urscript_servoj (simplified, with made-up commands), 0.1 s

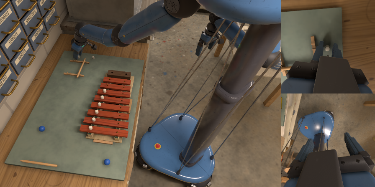R joints 4 -40 142 0 -102 1, 195 -223 127, 0 0 -100, -7 -100 0, 94. L joints 12 38 38 -7 -57 20, 686 365 38, 30 17 -94, 49 -87 0, 29. Torso joints 770. Base. Camera -307 695 930, 46 -41 -79, -62 -79 4
right: servoj([0.0617, -0.6946, 2.4698, -0.0027, -1.7732, 0.0092])
right: rq_move(0)
left: servoj([0.2052, 0.6621, 0.6637, -0.1214, -0.9950, 0.3566])
left: rq_move(177)
set_torso([0.770])
set_base([0.000, 0.000, 0.0000])

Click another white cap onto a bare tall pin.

left: servoj([0.2049, 0.6651, 0.6569, -0.1220, -0.9914, 0.3575])
left: rq_move(255)
set_base([0.000, 0.000, 0.0001])
